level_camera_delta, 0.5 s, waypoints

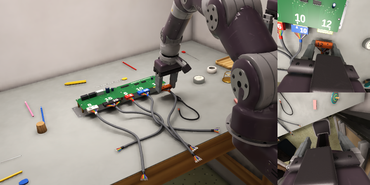R 404 313 850, 0 100 0, 95 0 32, 94. L 68 535 1020, -10 98 18, 87 0 49, 55. Base. Camera 585, -3 48 88, 100 7 0

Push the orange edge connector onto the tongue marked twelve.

R500500499 L492506510501500500490 B500500500
